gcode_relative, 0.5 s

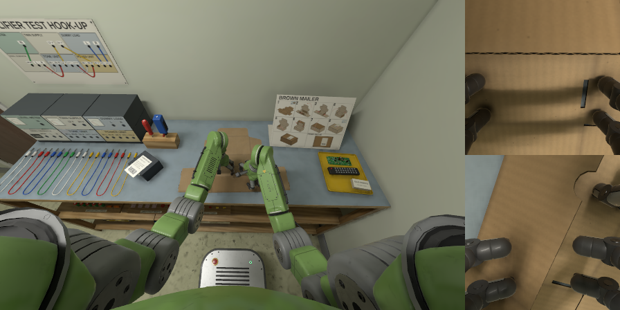R 485 -71 40, 14 14 -98, 87 45 19, 48, tips 18 -32 130, 18 32 130, -18 32 130, -18 -31 127. L 539 71 17, 1 0 -100, -2 100 0, 101, tips 18 58 147, 18 -60 147, -18 -59 146, -18 58 147. Base. Camera 98 1 776, 58 1 -81, 2 -100 0

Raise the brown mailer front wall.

T1 G91 G1 X-36.3 Y-0.7 Z24.6 A-0.2 B0.2 C0.1 S47.8
T1 M100 (ring) 0.0 -1.7 2.6
T2 G91 G1 X0.7 Y-0.1 Z-0.5 A0.0 B0.0 C0.0 S100.9
